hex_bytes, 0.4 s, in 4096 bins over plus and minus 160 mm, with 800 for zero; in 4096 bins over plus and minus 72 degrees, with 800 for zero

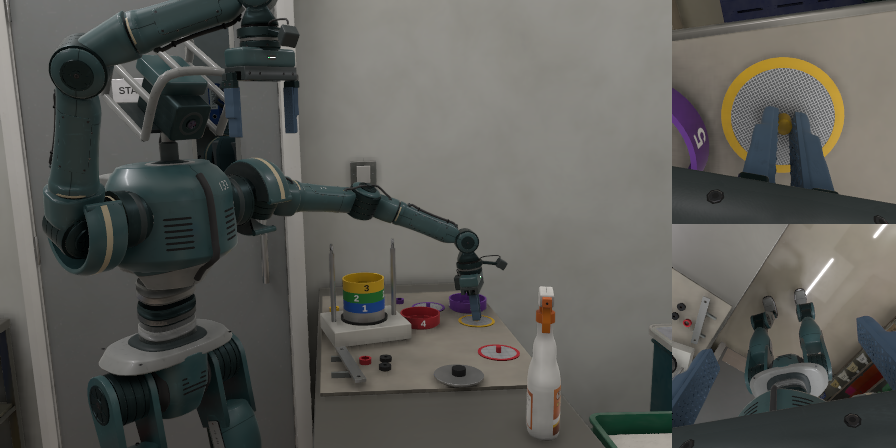R -114 29 1024, 0 100 0, -65 0 -76, 110. L 365 572 1669, 13 99 -5, -34 0 -94, 11. Base. Camera 601, -1 18 98, 100 3 0

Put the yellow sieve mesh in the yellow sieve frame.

8008008008008008000007B4850684800800800EC4800800800
